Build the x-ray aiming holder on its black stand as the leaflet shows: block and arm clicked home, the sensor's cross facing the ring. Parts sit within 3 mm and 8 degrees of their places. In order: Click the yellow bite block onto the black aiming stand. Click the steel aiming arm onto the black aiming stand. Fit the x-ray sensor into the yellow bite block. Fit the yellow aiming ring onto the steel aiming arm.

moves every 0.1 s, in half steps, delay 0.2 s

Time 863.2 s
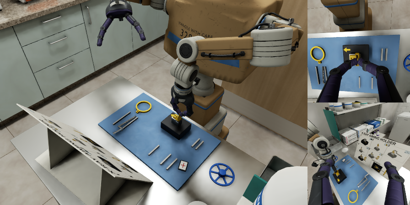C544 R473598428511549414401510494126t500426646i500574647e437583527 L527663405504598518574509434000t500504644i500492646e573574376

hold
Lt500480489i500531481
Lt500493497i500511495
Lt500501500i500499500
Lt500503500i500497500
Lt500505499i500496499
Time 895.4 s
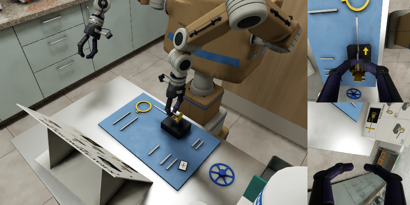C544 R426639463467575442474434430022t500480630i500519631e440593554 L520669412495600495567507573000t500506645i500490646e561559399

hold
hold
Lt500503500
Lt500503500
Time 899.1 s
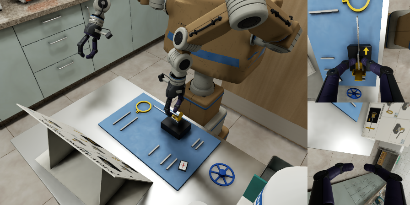C544 R426639463467575442474434430022t500480630i500519631e440593554 L520669412495600495567507574012t500515646i500486647e561560398

L502498500t500496500i500505500
hold
Lt500496500i500505500
Lt500496500i500505500
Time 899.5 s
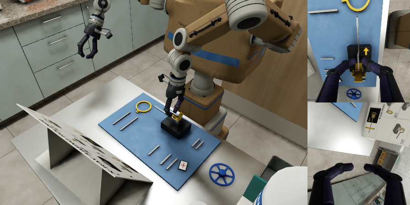C544 R426639463467575442474434430022t500480630i500519631e440593554 L520669412495600495567507574007t500512646i500489647e560560398

Lt500496500i500505500
Lt500496500i500500499
Lt500496498i500508496
Lt500486492i500524486
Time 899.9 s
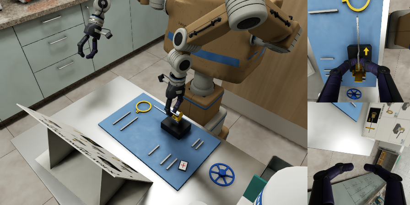C544 R426639463467575442474434430022t500480630i500519631e440593554 L520669412495600495567507573001t500508646i500490647e560560398

Lt500477485i500538475
Lt500474483i500540471
Li500539472
L504494501t500475484
L504490501
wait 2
Lt500481489i500531481
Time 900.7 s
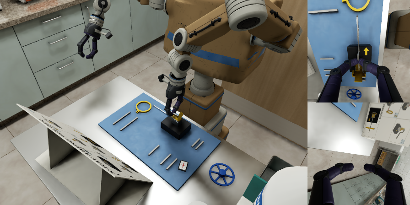C544 R426639463467575442474434430022t500480630i500519631e440593554 L520669412495600495567507573000t500506645i500493646e560560398

Lt500493497i500512495
Lt500501500i500499500
Lt500503500i500497500
Lt500505499i500496499
Lt500508500i500493499
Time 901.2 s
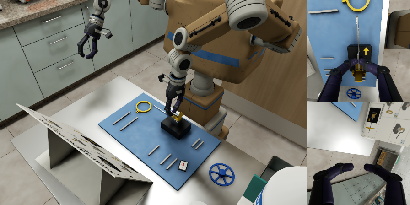C544 R426639463467575442474434430022t500480630i500519631e440593554 L520668412495600495567507574002t500509645i500490647e561559398

hold
Lt500504501i500496500
L502496499
L504484501
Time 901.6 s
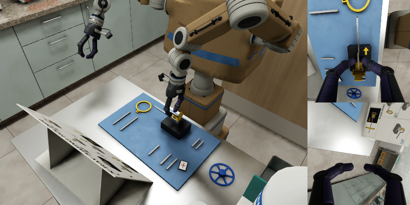C544 R426639463467575442474434430022t500480630i500519631e440593554 L520668412495600495567507573015t500516645i500484646e561559398

L504470501e510478509
L506456501
L506446501
L505448503
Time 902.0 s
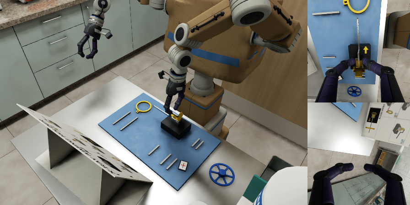C544 R426639463467575442474434430022t500480630i500519631e440592554 L520663412495600495567507573016t500516646i500484646e563555400

L503460503
L504478501
hold
hold
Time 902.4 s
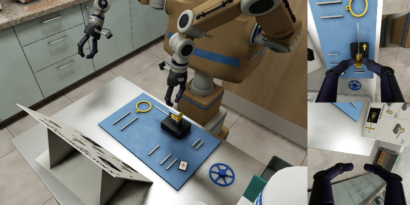C544 R426639463467575442474434430022t500480630i500519631e440592554 L520654412495600495567507574016t500516646i500484646e567550401

Lt500501501i500500501
Lt500509503i500492503
Lt500527506i500473506
Lt500545503i500455503
Lt500545498i500451497
Lt500533495i500464495
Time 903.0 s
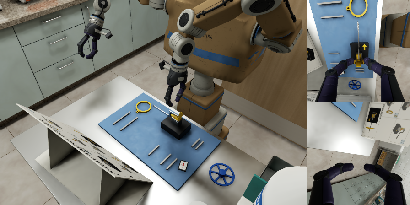C544 R426639463467575442474434430022t500480630i500519631e440592554 L520655412495600495567507574046t500532651i500470651e567550401

Lt500517495
hold
Lt500503499i500498499
hold
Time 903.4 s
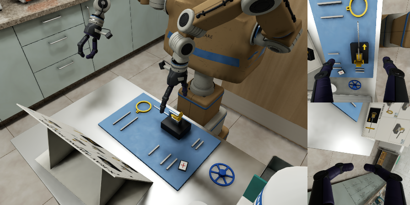C544 R426639463467575442474434430022t500480630i500519631e440592554 L520655412495600495567507574126t500574646i500426647e567550401

L502498499500498502500t500495500i500506499
L504500493501486502500t500487500i500512499
L507504487503472505500
L509508478506452508500t500490500i500511500
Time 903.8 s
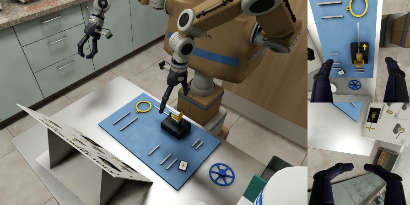C544 R426639463467575442474434430022t500480630i500519631e440592554 L520655412495600495564507576120t500569646i500432647e568550400

L511510470510434511500t500493500i500512500
L513514464511420513500t500494500i500513500
L513514462511416513500t500495500i500512500
L513516462516414512500t500494499i500512496e529524456
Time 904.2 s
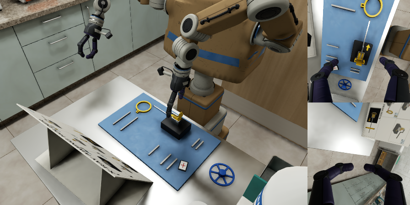C544 R426639463467575442474434430022t500480630i500519631e440592554 L522657407490599497531505595097t500558646i500445647e572554391

L513516462518414510500t500493500i500512492
L513514462518414510500t500492500i500514486
L513514462520414509500t500492499i500507492
L513516462520416509500t500491495i500504493
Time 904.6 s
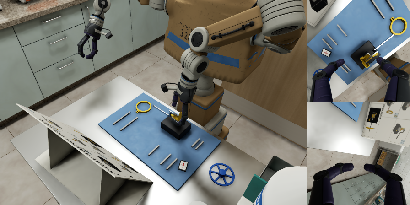C544 R426639463467575442474434430022t500480630i500519631e440593554 L524661398482598501460492591070t500550646i500463639e579559381

L513516462523414507500t500491492i500502496
L513516464525416508500t500491489i500502496
L513516462527418508500t500496494e547548458
L513516462527418506500t500497495
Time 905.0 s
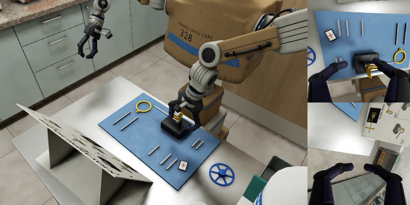C544 R426639463467575442474434430022t500480630i500519631e440593555 L526665390475597503419478554055t500539640i500468632e588567372

L514516460530416505500t500498497
L513516462532418503500t500497496
L513516462532418503500t500497499i500502499
L513514462534420504500t500497501i500507498
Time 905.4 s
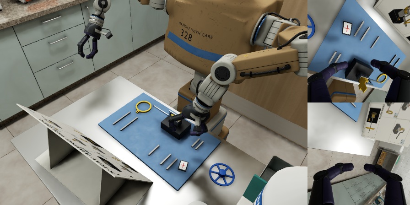C544 R426639463467575442474434430022t500480630i500519631e440593555 L528669382468595506405469491050t500535633i500468631e599576365

L513514462536420504500t500499499i500499500
L513516462536420502500t500500498i500498501e537530490
L511516463537424501500
L505516470531440501500t500500498
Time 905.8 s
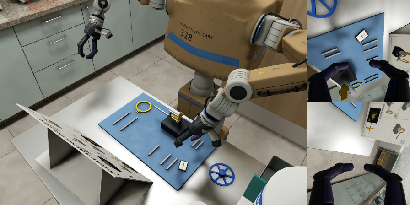C544 R426639463467575442474434430022t500480630i500519631e440593555 L530672374461592509430477432044t500532632i500471630e608584362

L504520476522456501500t500500499
L498524483512476501500
L493526488506490501500
L493518494
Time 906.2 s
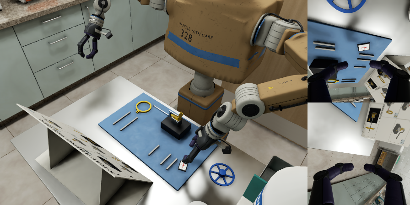C544 R426639463467575442474434430022t500480630i500519631e440593555 L531677368456589511464494407047t500532630i500468631e611590361

hold
hold
hold
hold
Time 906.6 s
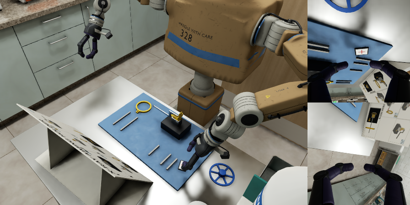C544 R426639463467575442474434430022t500480630i500519631e440593555 L530680366456589511466495406047t500532630i500468631e610592361

hold
L497514495501498496500
L490528489504498493500
L488536489504498493500
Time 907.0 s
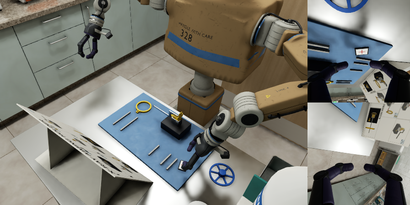C544 R426639463467575442474434430022t500480630i500519631e440593555 L529681366457589511466495406047t500532630i500468631e609592361

L492534492503500495500
L497528495
L500520498
L502508500500498500500
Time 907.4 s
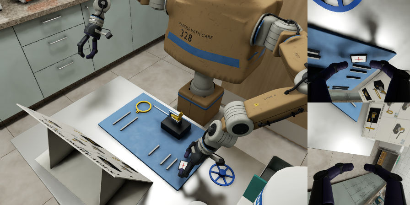C544 R426639463467575442474434430022t500480630i500519631e440593555 L527689364461591514466500406047t500532630i500468631e603596361

hold
hold
Lt500496500i500505500
hold
hold
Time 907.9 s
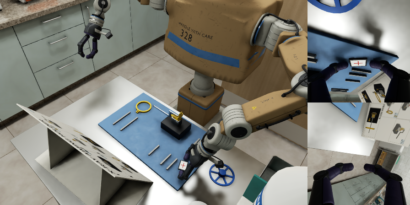C544 R426639463467575442474434430022t500480630i500519631e440593555 L527690364461591514467500406047t500532630i500469630e602597361

Lt500494500i500505500
Li500505500
Li500505500
Lt500500499i500502499
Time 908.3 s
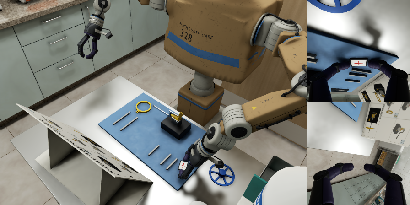C544 R426639463467575442474434430022t500480630i500519631e440593555 L527691364461591514467500406036t500527630i500474630e602597361

L501500502t500498499i500505498
L501498502t500498498
L502492500t500497499i500506498
L504484501
L505476503t500496499
L509468506498500501500
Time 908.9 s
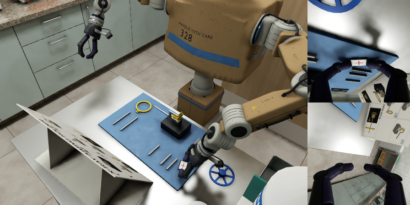C544 R426639463467575442474434430022t500480630i500519631e440593555 L527690364461591514467500406035t500526630i500475630e603596361

L514456511497500505500t500497499i500504499
L519444515496500507500e535466500
L519448515495500505500i500505499e533468500
L516462512497502503500t500496498i500506498e518482502
